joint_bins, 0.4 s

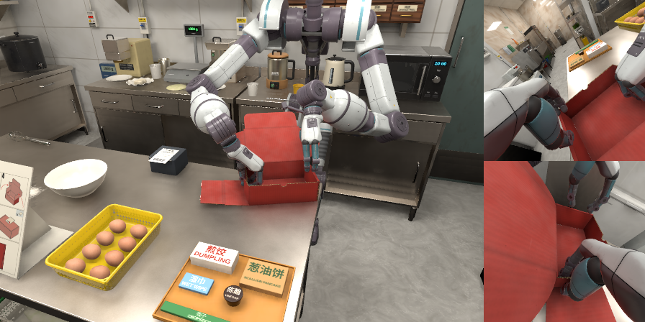R joints 71 32 -59 79 82 -79 -50, 707 -110 821, -13 -17 -98, 2 99 -17, 0, tips 15 44 153, 31 55 150, 6 67 151. L joints 48 24 -40 118 1 -102 55, 664 103 917, 7 7 -100, -96 -27 -8, 46, tips 21 -25 153, 30 -90 154, 6 -91 155. Torso joints 504. Base. Camera 1638 207 1464, -82 -30 -49, -33 94 -2

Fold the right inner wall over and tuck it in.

128 128 128 128 128 128 128 1 128 128 128 128 128 128 128 128 128 125 150 132 138 168 167 93 87 128 129 128 128 127 128 128 129 128 128 128 128 128
